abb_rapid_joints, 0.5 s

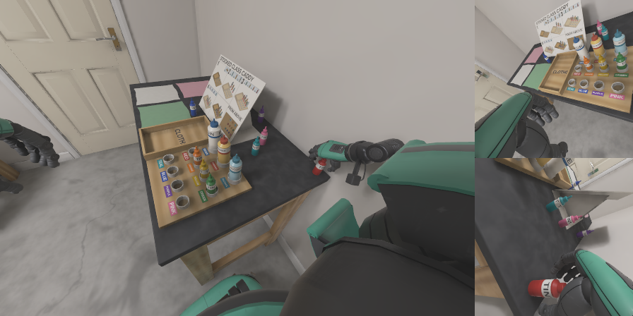R joints 99 139 -111 124 76 -32 -33, 258 -570 56, 9 -38 -92, 97 22 0, 52, tips 15 13 125, 21 80 125, 4 80 125, -13 80 121, -27 83 109. L joints 73 57 -47 120 82 -79 11, 462 139 246, 1 0 -100, -71 70 -1, 42, tips 15 -18 125, 22 -75 126, 4 -75 125, -12 -75 122, -28 -78 109. Torso joints 252. Base. Head -35 40. Camera 120 -48 486, 55 -43 -71, -56 -82 7
T_ROB_R: MoveAbsJ [99.1,139.0,-110.9,123.9,76.0,-32.3,-33.0], vmax, fine, tool0;
T_ROB_R: g_MoveTo 51.8;
T_ROB_R: Set_thumb [15.1,13.3,124.6];
T_ROB_R: Set_index [20.8,80.1,125.3];
T_ROB_R: Set_middle [4.0,80.2,125.3];
T_ROB_R: Set_ring [-12.6,80.4,121.4];
T_ROB_R: Set_little [-27.4,82.6,109.5];
T_ROB_L: MoveAbsJ [72.5,57.5,-46.5,119.5,81.9,-79.4,11.2], vmax, fine, tool0;
T_ROB_L: g_MoveTo 41.9;
T_ROB_L: Set_thumb [15.4,-18.5,124.7];
T_ROB_L: Set_index [21.7,-75.5,125.9];
T_ROB_L: Set_middle [4.3,-75.4,125.3];
T_ROB_L: Set_ring [-12.4,-75.5,121.7];
T_ROB_L: Set_little [-27.9,-77.6,109.3];
Set_torso [251.7];
Set_base [0.0,0.0,0.0];
Set_head [-34.5,40.1];

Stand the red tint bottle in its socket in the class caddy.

T_ROB_R: MoveAbsJ [99.0,138.5,-111.0,123.4,76.0,-32.1,-32.7], vmax, fine, tool0;
T_ROB_R: g_MoveTo 36.8;
T_ROB_R: Set_thumb [15.1,23.3,124.6];
T_ROB_R: Set_index [20.8,72.1,125.3];
T_ROB_R: Set_middle [4.0,71.2,125.3];
T_ROB_R: Set_ring [-12.6,72.4,121.4];
T_ROB_R: Set_little [-27.4,75.6,109.5];
T_ROB_L: MoveAbsJ [72.7,57.4,-46.5,119.5,82.0,-79.5,11.2], vmax, fine, tool0;
T_ROB_L: Set_thumb [15.4,-18.6,124.7];
T_ROB_L: Set_index [21.6,-75.5,125.9];
T_ROB_L: Set_middle [4.4,-75.4,125.3];
T_ROB_L: Set_ring [-12.3,-75.1,121.7];
T_ROB_L: Set_little [-27.8,-77.8,109.3];
Set_torso [250.9];
Set_base [0.1,-0.1,0.0];
